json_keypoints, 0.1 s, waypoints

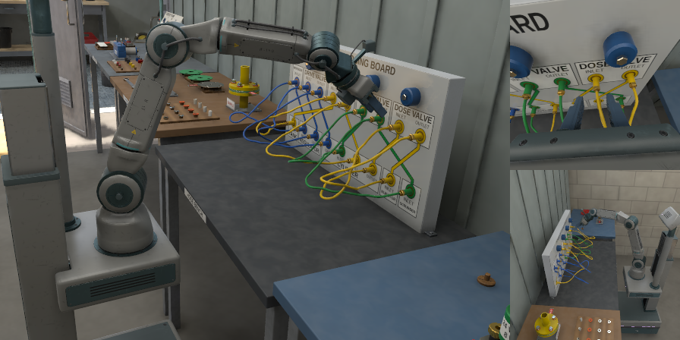R 647 -245 297, 75 -5 -66, -7 -100 -1, 36. Base. Camera -188 -1175 604, 44 82 -37, 89 -46 4
{"arm": {"points": [556.3, -239.5, 375.4, 648.7, -217.7, 296.9, 644.5, -273.2, 296.3]}, "base": [0.0, 0.0, 0.000]}

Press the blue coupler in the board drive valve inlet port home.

{"arm": {"points": [471.7, -212.5, 419.5, 565.2, -185.1, 341.7, 560.0, -252.6, 341.2]}, "base": [0.8, 0.0, 0.001]}
